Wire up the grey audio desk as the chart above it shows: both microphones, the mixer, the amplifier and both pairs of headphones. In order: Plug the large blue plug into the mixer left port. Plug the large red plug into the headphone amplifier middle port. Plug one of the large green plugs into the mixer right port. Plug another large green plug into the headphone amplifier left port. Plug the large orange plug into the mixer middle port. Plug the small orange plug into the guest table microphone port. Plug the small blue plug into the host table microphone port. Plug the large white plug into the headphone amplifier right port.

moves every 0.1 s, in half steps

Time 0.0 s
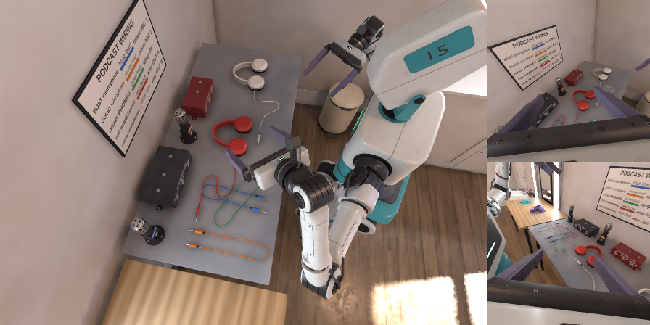C563 R566689426431548446439502579128e643714501 L501652344456549575587502550128e547685260

hold
R500496500 L500496500
R500484500e500484500 L500484500e500484500
R500470500e503468500 L500470500e499470502
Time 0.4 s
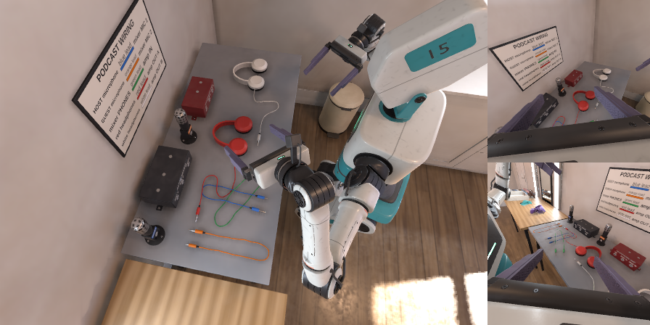C563 R566686426431548446439502579128e643712501 L501649344456549575587502550128e547683260

R500458500e500458500 L500458500e500458500
R500450500e493452502 L500448500e507446498
R500452500e494454501 L500452500e505450497
R500458500e497458500 L500458500e501458498
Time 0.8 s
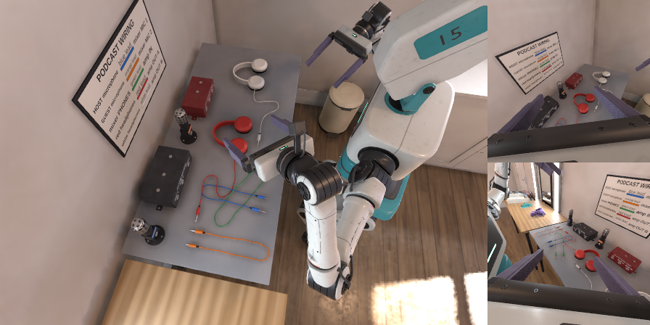C563 R566676426431548446439502579128e642702501 L501639344456549575587502550128e548672259

R500460500e500462500 L500460500e500462500
R500462500e503462500 L500464500e499464502
R500460500e500460500 L500460500e500462500
R500462500e500462500 L500462500e500462500
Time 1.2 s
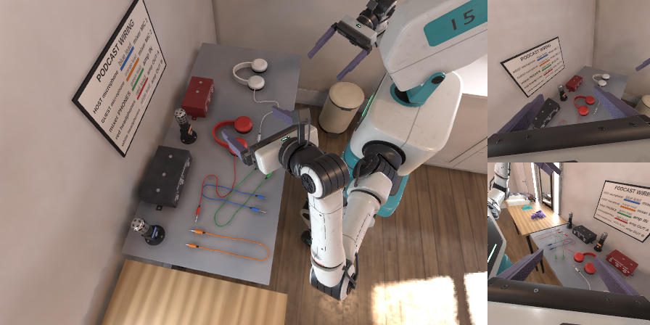C563 R566667426431548446439502579128e642693501 L501630344456549575587502550128e548663259

R500464500e501464498 L500464500e500464500
R500468500e506468499 L500468500e495470503
R500478500e510476497 L500478500e491484505
hold
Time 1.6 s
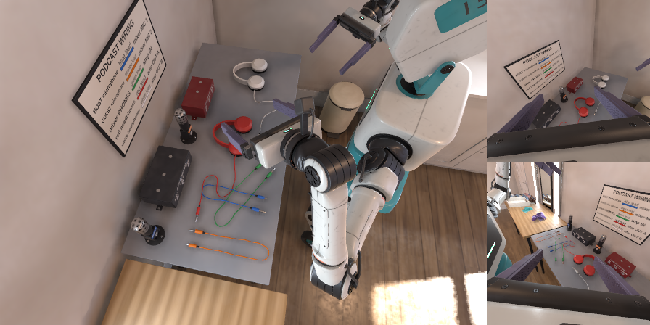C563 R566661426431548446439502579128e643686501 L501624343456549575587502550128e547657260

hold
hold
hold
hold
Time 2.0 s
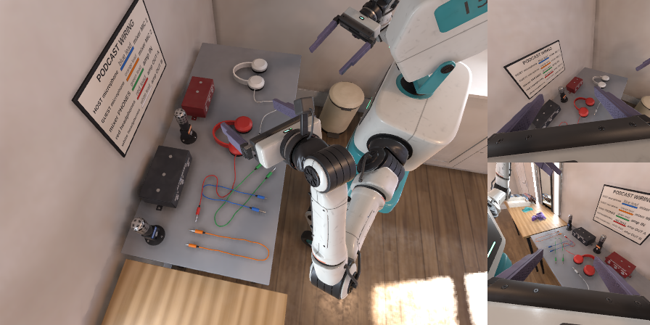C563 R566661426431548446439502579128e643686501 L501624344456549575587502550128e547657260

B498500500
B488500500
B474500500
B465500500
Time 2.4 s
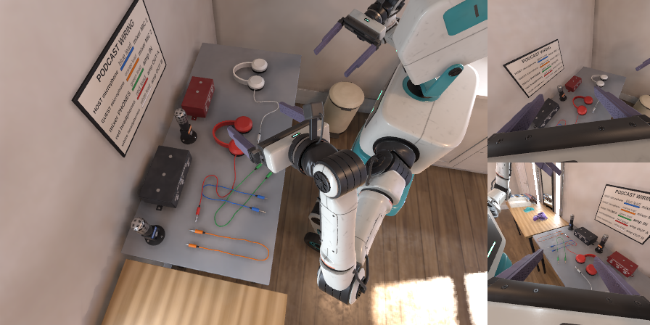C563 R572661423431548446439502579128e648686498 L507624340456549575587501550128e551657257

B468500499
B481500499
B495500503
B502500513
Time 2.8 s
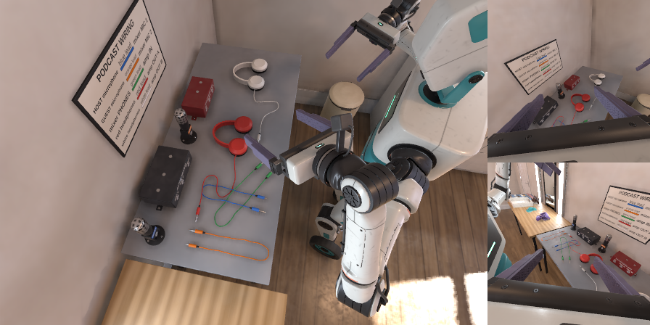C563 R578661419431548446439502579128e656686493 L514624335455549575586502551128e560657252

B503500525
L502498497 B501500536
R501500496 L502498497 B500500547
B499500556
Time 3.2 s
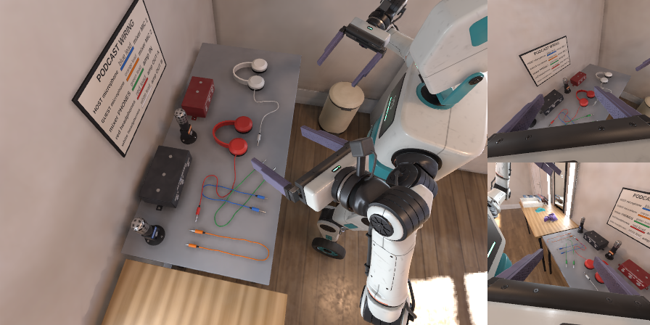C563 R571661410439548437429502571128e641686494 L518624319446549569579502561128e571657244

L500500497 B499500563
B500500569
B500500573
B500500574
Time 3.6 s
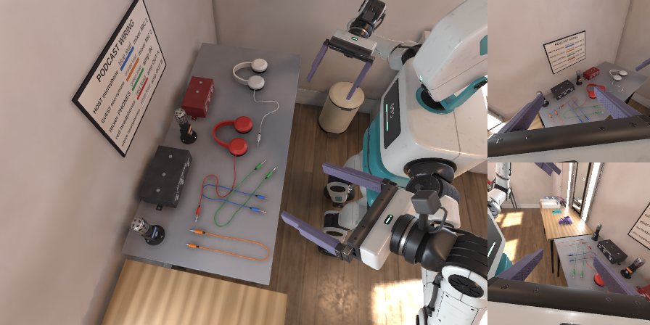C563 R563661393454548426416502554128e613686491 L531624293433549555564502577128e598657232

B500500573
B500500571
B500500567
B500500561
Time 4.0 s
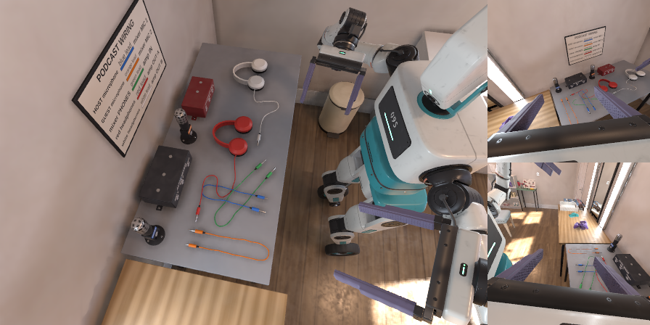C563 R558661375471548417406502534128e586686481 L548624270422549540546502589128e628657225

B500500552
B500500543
L499500502 B500500532
B500500520
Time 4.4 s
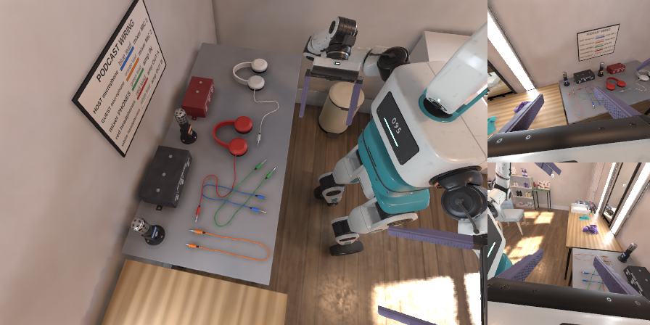C563 R557661365481548415403502522128e570686472 L560624259418549530535502594128e647657224

R499500502 B501500509
L498500503 B507500501
R499500502 B519500499
B534500499
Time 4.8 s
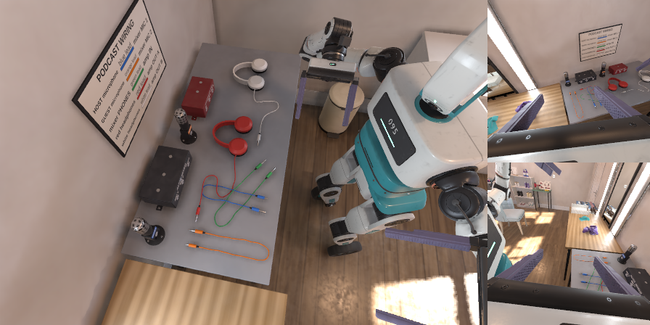C563 R552661364481548414402501522128e565686470 L556624259418549529534502594128e645657223

B546500500
B554500499
B557500499
B557500499
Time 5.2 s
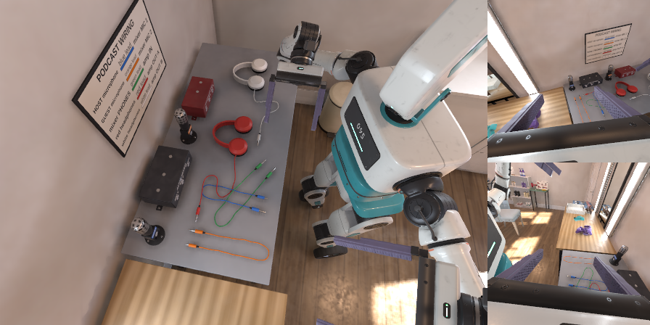C563 R528661360481548414403502522128e543686467 L531624255418549529535502594128e622657220

B552500500
B543500500
B531500500
B517500499
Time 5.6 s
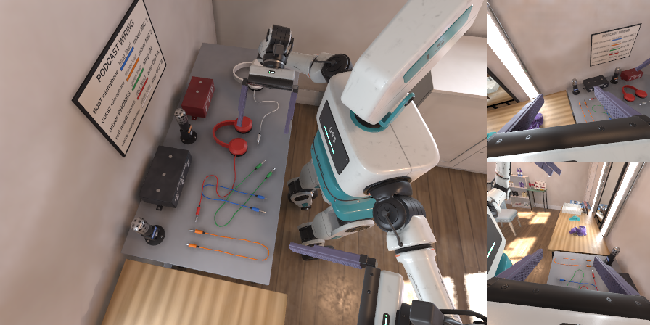C563 R510661357482548414402502522128e523686464 L513624252418549530535501594128e603657217

hold
hold
hold
hold
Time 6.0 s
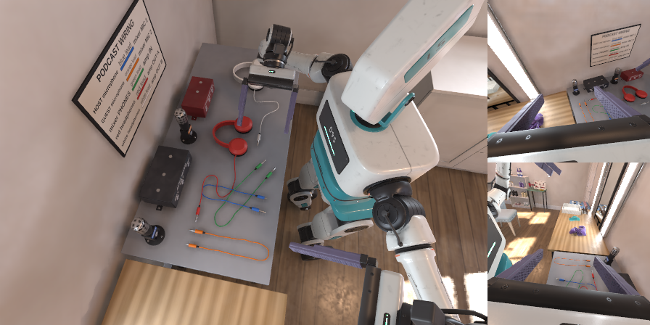C563 R511661358481548414403502522128e522686464 L514624253418549530535502594128e602657217

hold
hold
hold
R494510508506502499500 L494518508496502499460
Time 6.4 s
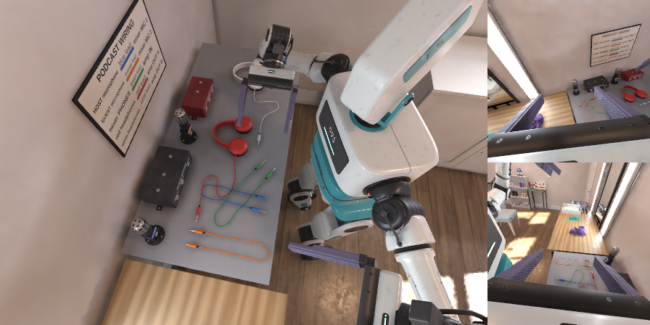C563 R510661358481549415403502523128e522686464 L513624253418549530535502594128e601657217

R488522516514504498460 L486538514493504499460
R482534526522506495460 L477560522488506498460
R475544534528508494460 L469580529484508498500
R469552542535510495460 L464594535480512497460
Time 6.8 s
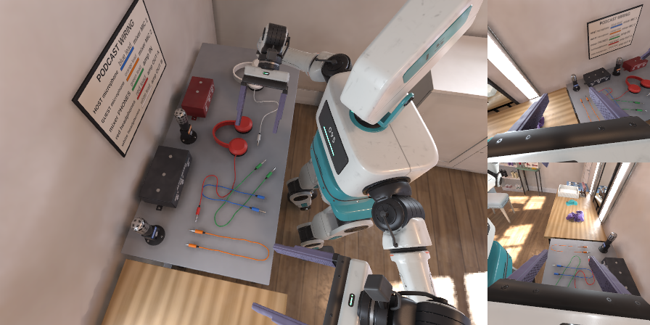C563 R505670364479564426404500528094e522682466 L507640258420553528540511591092e597665217

R465558547539512496460 L462604538478512495460
R465560547539514496460 L460606540480512497461
R467560548538516497468 L462604541480514497500
R466562549535516497500 L463604540478516495500
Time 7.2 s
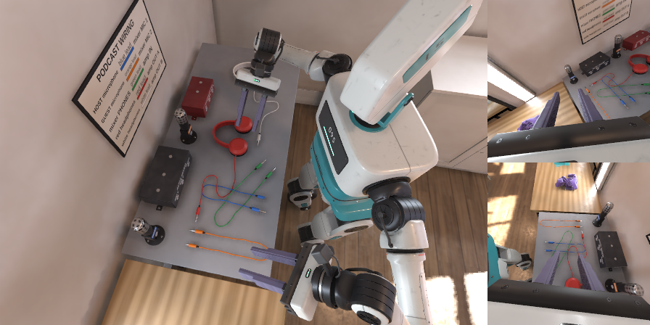C563 R498683375474583451408494538046e519676465 L498663267425560527550525583046e593674218

R463562550532514498500e502482507 L466602539478516495500
R467556545527512498500e507482513 L473588534478516495500e514464496
R472548542521512499500e508486512 L480572528481516495500e507462495
R473548540520512501500e510486513 L484568523481516495500e469508503
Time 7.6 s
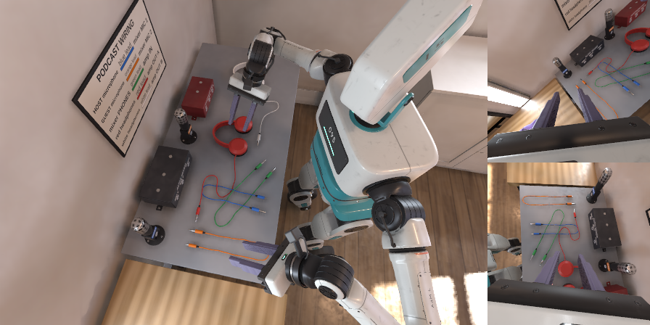C563 R490695385472591471411487545046e521673467 L493682275431567525560535571046e595669217

R468556543522512502500e511494512 L483578527474522494500e437552511
R463564550523514500500 L483590535466528491500e425562517
R463562550521514499500 L484594536465532490500e428556522
R468554543517512501500 L486592537466534491500
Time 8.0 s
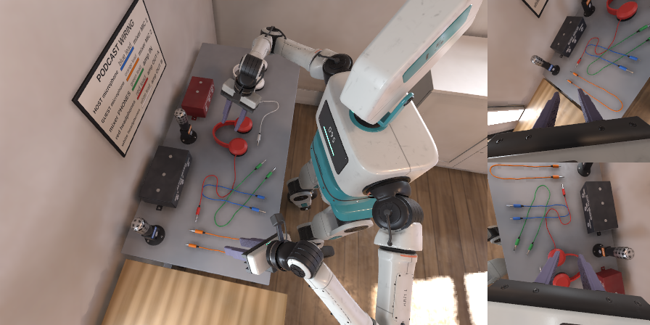C563 R482709395470595489416480550046e523674469 L489703282441578522577546545046e580682220

R478538531513508503500 L488592537466536491500
R487524520509506502500 L488590537466538488500
R494512508 L493580541466544485500
R499504502 L498566544464550484500e428514535
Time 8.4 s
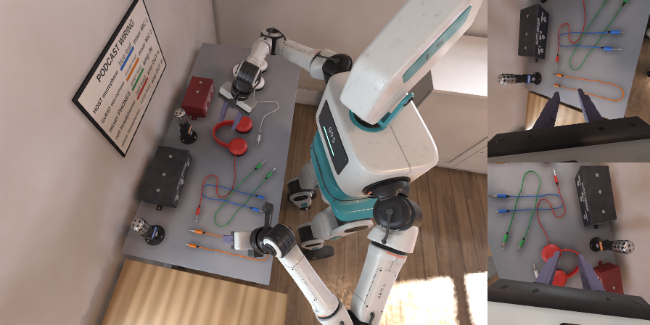C563 R480714399469595495418476552046e523675469 L487721292455588517589544505046e566691228

L504550547465556483500
L507538549465560480500
L508534550469564478500
L508532550472566478500
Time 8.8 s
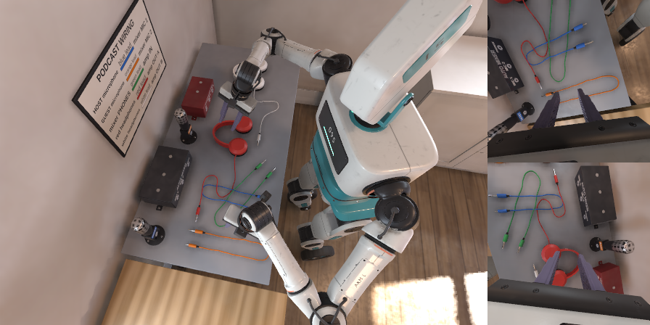C563 R480714399469595495418476552046e523676469 L488730303477597509585525453046e548691238

L511530550476568476500e431482555
L513526551480568474500e432462550
L514522550484568472500e436448548
L517518547488570470500e440444552
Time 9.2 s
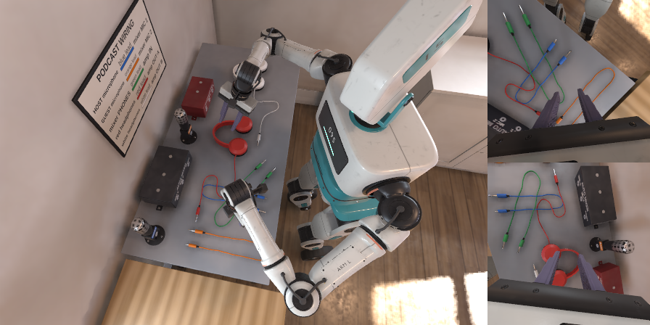C563 R480713399469595495418476552046e523676469 L491736314501600500550500414046e533683250

L519516546494570469500e448456558
L521514547498570468500e454462563
L522512546502570466500e458470572
L522512543505568465500e464474574
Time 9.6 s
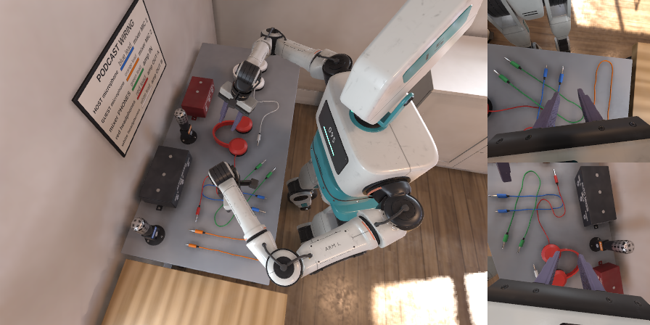C563 R480713399469595495418476552046e523675469 L496739323522597493504492400046e522675265

L524522537508558468500e474482564
L523532529508546473500e485500554
L519534515507528485500
L516532502504512495500
